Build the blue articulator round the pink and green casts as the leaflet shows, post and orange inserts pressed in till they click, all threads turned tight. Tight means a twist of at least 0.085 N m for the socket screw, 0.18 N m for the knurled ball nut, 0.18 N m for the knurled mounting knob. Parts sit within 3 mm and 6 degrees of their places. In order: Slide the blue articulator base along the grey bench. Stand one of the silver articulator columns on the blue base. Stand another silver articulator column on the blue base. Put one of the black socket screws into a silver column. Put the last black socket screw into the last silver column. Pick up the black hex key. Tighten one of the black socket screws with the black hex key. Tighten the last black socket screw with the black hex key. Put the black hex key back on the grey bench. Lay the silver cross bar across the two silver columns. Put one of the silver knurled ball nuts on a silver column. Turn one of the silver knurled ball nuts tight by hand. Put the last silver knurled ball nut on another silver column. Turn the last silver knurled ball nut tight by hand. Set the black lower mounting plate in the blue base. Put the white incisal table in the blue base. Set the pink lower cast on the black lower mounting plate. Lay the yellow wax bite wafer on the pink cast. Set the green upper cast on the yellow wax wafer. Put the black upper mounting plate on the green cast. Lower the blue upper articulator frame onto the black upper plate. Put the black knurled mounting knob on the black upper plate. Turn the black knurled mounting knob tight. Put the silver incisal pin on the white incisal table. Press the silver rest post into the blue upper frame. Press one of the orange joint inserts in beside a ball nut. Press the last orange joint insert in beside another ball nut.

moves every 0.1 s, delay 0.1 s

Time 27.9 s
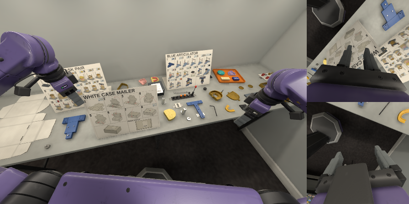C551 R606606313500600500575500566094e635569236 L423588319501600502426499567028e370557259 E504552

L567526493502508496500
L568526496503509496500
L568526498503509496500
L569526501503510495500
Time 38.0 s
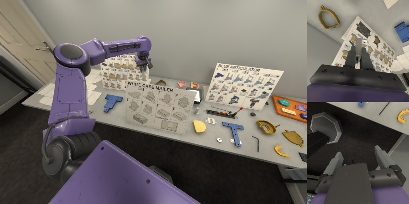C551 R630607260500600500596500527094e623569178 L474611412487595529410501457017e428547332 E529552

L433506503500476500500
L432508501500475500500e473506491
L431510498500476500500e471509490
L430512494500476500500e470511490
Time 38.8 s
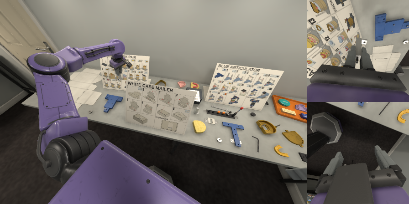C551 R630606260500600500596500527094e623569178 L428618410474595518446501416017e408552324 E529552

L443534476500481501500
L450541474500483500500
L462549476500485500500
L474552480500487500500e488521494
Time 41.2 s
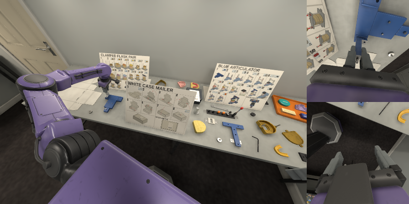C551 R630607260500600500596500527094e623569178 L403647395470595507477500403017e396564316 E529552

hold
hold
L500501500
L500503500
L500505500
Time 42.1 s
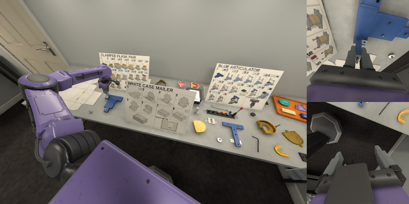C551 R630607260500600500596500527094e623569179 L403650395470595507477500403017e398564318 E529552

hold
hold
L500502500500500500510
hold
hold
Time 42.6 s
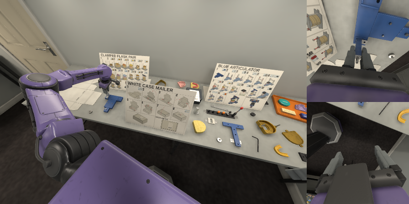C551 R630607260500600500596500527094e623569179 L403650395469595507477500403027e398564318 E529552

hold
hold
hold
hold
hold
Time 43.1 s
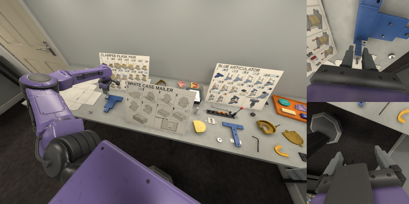C551 R630607260500600500596500527094e623569178 L403650395469595507477500403027e398564318 E529552

hold
L500500500
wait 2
L500491500
L500481500
L500472500
L500466499
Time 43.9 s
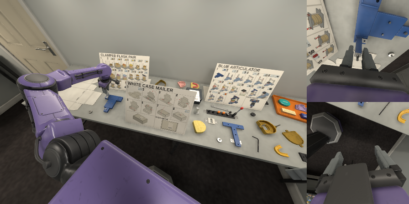C551 R630607260500600500596500527094e623569178 L403645395470595507477500403027e396564316 E529552

L500459500500501500500
L501452501500503500500
L503443503500505501500
L506436504500506501500e497494495
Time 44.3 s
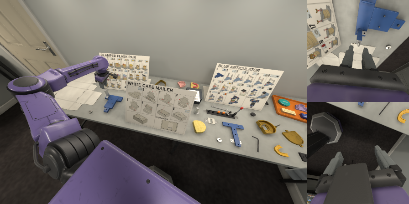C551 R630607260500600500596500527094e623569178 L404630396470595509475501403027e393564313 E529552

L511431506500507502500e503487501
L516431507500508502500e508479504
L524434508500509502500
L532437508500510502503
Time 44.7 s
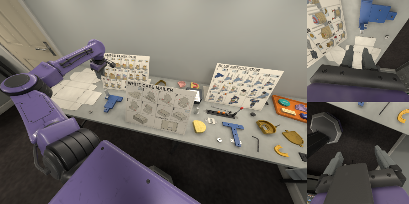C551 R630606260500600500596500527094e623569178 L409607398469594512466501406027e395558313 E529552

L541443508500510501500
L549449507500510501500
L556457505500510501500e530466512
L561463503500511501500e531471511
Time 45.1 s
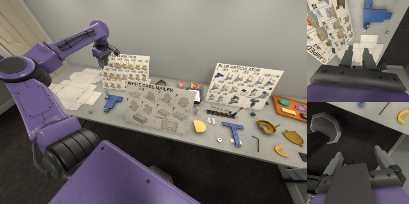C551 R630606260500600500596500527094e623569179 L424589400470594516455500411030e404545317 E529552

L565470500500512501500e531475510
L567476498501512501500e533476509
L569480495501513501500e533478508
L569483493501513501500e534480507
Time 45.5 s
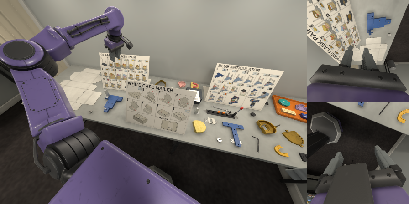C551 R630606260500600500596500527094e623569178 L446580400470593521443500418030e415537320 E529552

L570486491501513501500e534483507
L570489490501513501500e535485506
L571492488501513501500e535487505
L570494486501514501500e536488504
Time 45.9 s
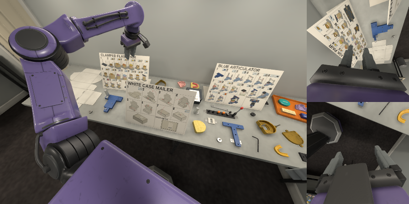C551 R630606260500600500596500527094e623569178 L470576397472592526431500427030e427531323 E529552

L570496484501514501500e537490504
L570497483502514500500e537492503
L569498482502514500500e538494502
L569500481502514500500e540495501
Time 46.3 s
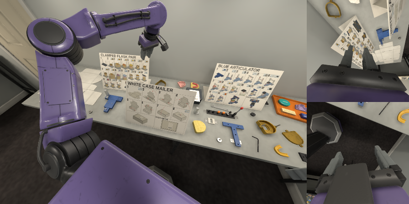C551 R630607260500600500596500527094e623569178 L490575393475592531422500438030e436529324 E529552

L568501480501514500500e541497500
L568503478501514500500e541498499
L568505476501514500500e542501498
L567507475502514501500e543503497
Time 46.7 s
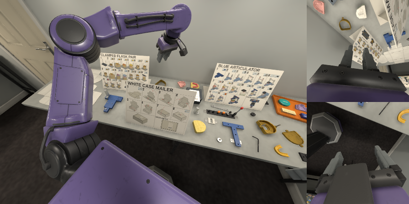C551 R630606260500600500596500527094e623569178 L514575386480591536413500451030e450527324 E529552

L567509474502513500500e543505496
L566511472502513500500e543507494
L564514471502513500500e542508493
L562517469502513500500e542510491
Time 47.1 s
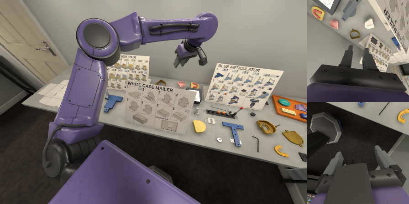C551 R630606260500600500596500527094e623569178 L539579376486590541406500467030e469529322 E529552

L560521468502513500500e541512490
L558525467502512500500e540515489
L555531467502512500500e537517489
L550537467502512500500e534519490
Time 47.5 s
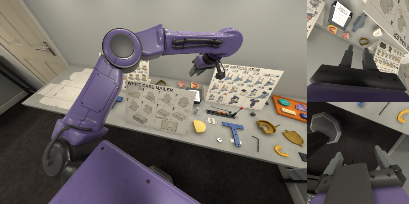C551 R630606260500600500596500527094e623569179 L559587365491589544402499481030e483534318 E529552

L544544468501511499500e529520492
L538550470501511499500e525522494
L530556473501510499500e521523497
L523562477502510500500e517525499
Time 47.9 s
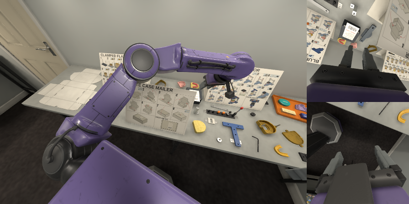C551 R630606260500600500596500527094e623569179 L573603354497589546400500494030e493542316 E529552

L516566482502509500500e514526501
L511568486501509499500e512526502
L506566491501508499500e509526503
L503561494501507499500e507527504
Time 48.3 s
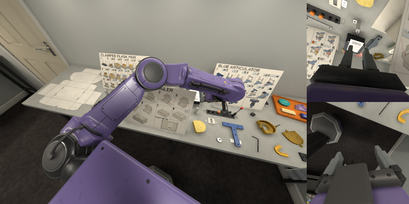C551 R630607260500600500596500527094e623569178 L578625348502588547400500504030e497550316 E529552

L501552498501505500500
L500541499
L500525500500502500500
hold
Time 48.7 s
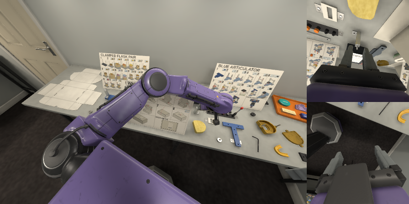C551 R630606260500600500596500527094e623569178 L579640347504588548400500508030e500558316 E529552

hold
hold
hold
hold
hold
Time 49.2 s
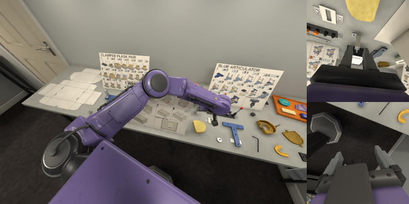C551 R630606260500600500596500527094e623569178 L579641348504588548400500509030e500558316 E529552

L500505506
L500511512
L500520517
L501524517500499499500
L501526515
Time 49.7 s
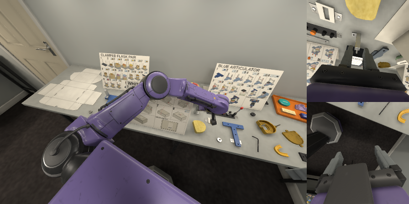C551 R630606260500600500596500527094e623569179 L579645352504588548400500509030e501563317 E529552

L502523513
L501519511e502519499
L501514508e502517500
L500509505
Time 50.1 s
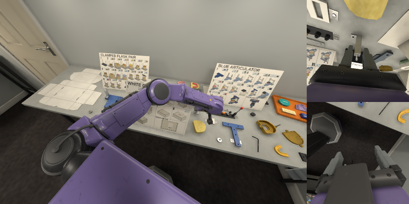C551 R630606260500600500596500527094e623569179 L579653356504588548400500508030e502570316 E529552

hold
hold
hold
L500500500500500500470
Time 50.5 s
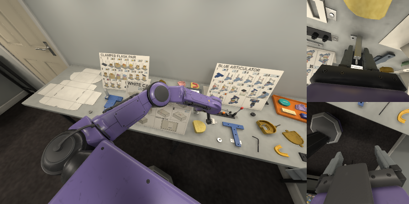C551 R630606260500600500596500527094e623569178 L579654357504588548400500508030e502571316 E529552

hold
L500500500
hold
hold
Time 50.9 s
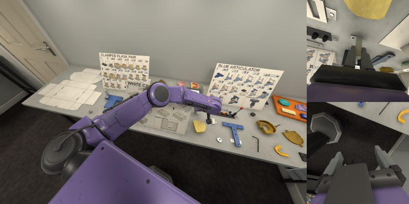C551 R630606260500600500596500527094e623569178 L579654357504588548400500508017e502571316 E529552

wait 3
L500488500500501500500
L500474500500502500500
L500457502500504500500
L499446504500505500500e488467509
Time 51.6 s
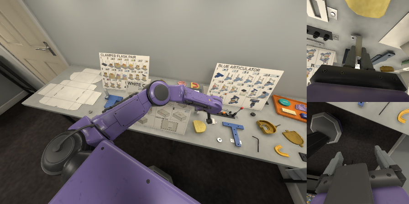C551 R630606260500600500596500527094e623569178 L579650357505588548400500510017e500566317 E529552

L499438507500507500500e482465510
L499433511500508500500e481466509
L498431516500509500500e480468508
L497432520500509501500e481473506
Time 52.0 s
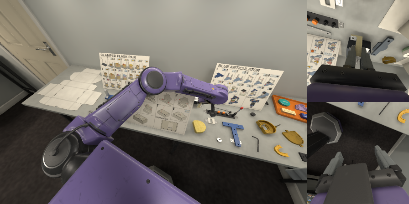C551 R630606260500600500596500527094e623569178 L579629359509588547402501518017e494554320 E529552

L494434525500510501500e480477507
L491437529500511500500e480481508
L487440535500511500500e478485509
L483443539500512500500e477488509
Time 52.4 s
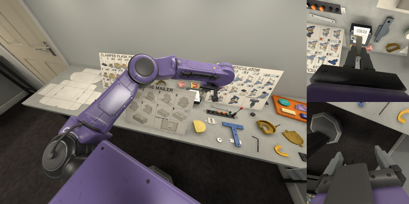C551 R630607260499600500596500527094e623569179 L577607368514588546404500530017e487547323 E529552

L478448542500512500500e477492511
L473453544500513500500
L468458545500513500500
L463462546501514500500
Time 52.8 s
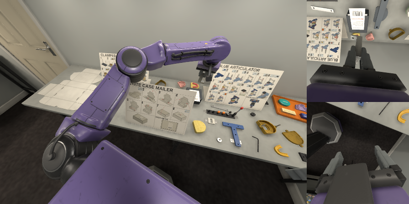C551 R630607260500600500596500527094e623569178 L571592380520588543409500541017e482545326 E529552

L458467545501514500500
L454472543501514500500e469502514
L450476541500514500500
L447480539500514500500
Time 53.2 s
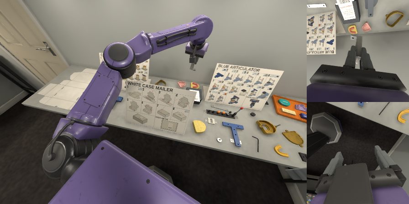C551 R630607260500600500596500527094e623569178 L556579396528588539418500558017e469545331 E529552

L443484537500515500500
L441487533500515500500
L438490529500515500500e464508509
L436492526500515500500e465510508
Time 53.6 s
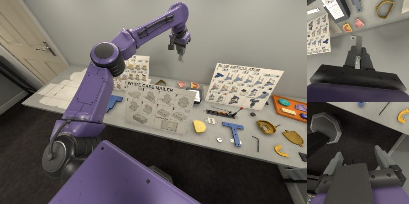C551 R630607260499600500596500527094e623569178 L539574407533588535428500569017e460545333 E529552

L435495522500515500500
L434496519500516500500
L433499515500516500500
L431501511500516500500
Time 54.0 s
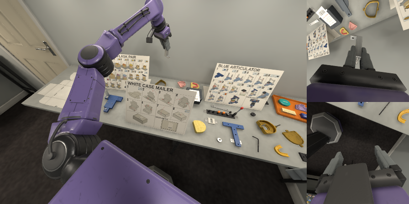C551 R630606260500600500596500527094e623569178 L515571416540588527444500583017e445549335 E529552

L431504507500515500500
L430506503500515500500e464512499
L431509499500515501500
L431512495500515501500
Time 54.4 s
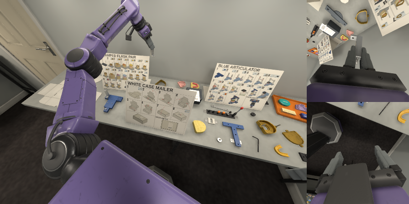C551 R630606260500600500596500527094e623569178 L491573418544587520459500591017e432553335 E529552

L432515491500515501500
L433519487499515500500
L435522483499514500500
L437526480499514500500
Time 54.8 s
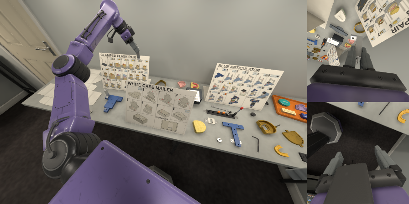C551 R630606260500600500596500527094e623569178 L468578415547587512476499597017e419557331 E529552

L441530476499514500500
L445535473500514501500
L450541471500513501500
L454546470499512501500
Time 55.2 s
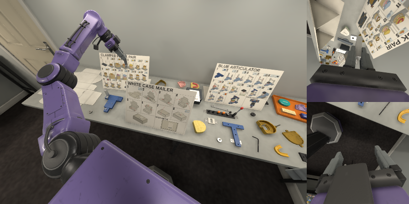C551 R630606260500600500596500527094e623569178 L449588407548588505492499600017e405563324 E529552

L460551470499512500500
L466555471499511500500
L473560473499511500500
L479563476500510500500
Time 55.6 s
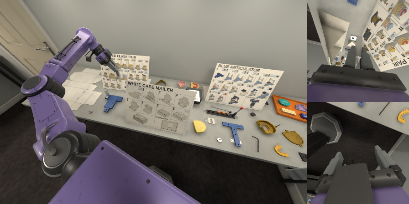C551 R630606260500600500596500527094e623569178 L435606397548588498506499600017e395569315 E529552

L484566480500510500500
L488566484500509500500
L492565488500508500500
L495561492500506500500
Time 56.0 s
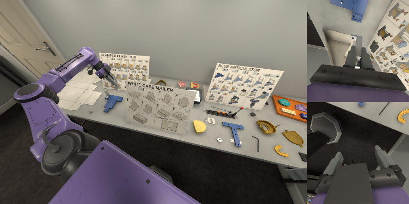C551 R630606260500600500596500527094e623569178 L430628391548588492517500599017e393572313 E529552

L497551496500505500500
L499539498
L499523499
hold
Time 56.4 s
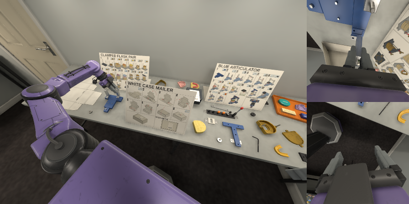C551 R630606260500600500596500527094e623569178 L429644389547587489522500597017e394574315 E529552

hold
hold
hold
hold
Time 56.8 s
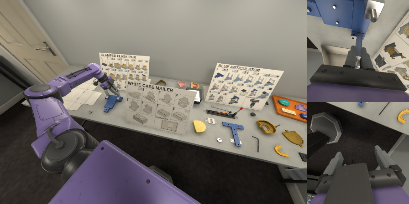C551 R630606260500600500596500527094e623569178 L429646389547588489523500597017e395574315 E529552

L500502500
L501504499
L501506499
L501507499
L500507500
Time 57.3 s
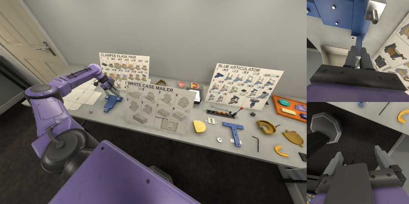C551 R630606260500600500596500527094e623569178 L429648389547588489523500597017e395575315 E529552

L500506501
L500504501
hold
hold
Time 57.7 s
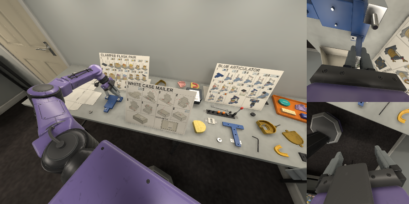C551 R630606260500600500596500527094e623569179 L429649389547588489523500597017e395575316 E529552

hold
L500500501
L500500500
hold
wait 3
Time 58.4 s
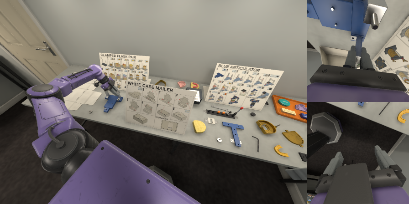C551 R630606260500600500596500527094e623569178 L429649389547588489523500597017e395575316 E529552

L500501500500500500510
hold
hold
hold
hold
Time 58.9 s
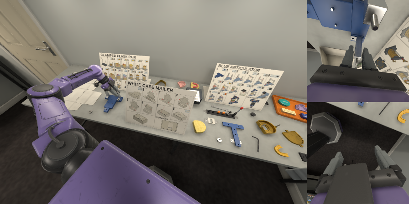C551 R630606260500600500596500527094e623569178 L429650389547588489523500597027e395575316 E529552

hold
L500491500
L500482500
L500473500
L500469499500501501500
L502464496501505502500
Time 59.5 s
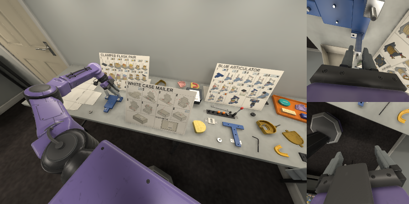C551 R630606260500600500596500527094e623569178 L429644389547588489522500597027e394574314 E529552

L506460491501511504500
L512455483502520506500
L517452475504529509500
L520451471506536511500
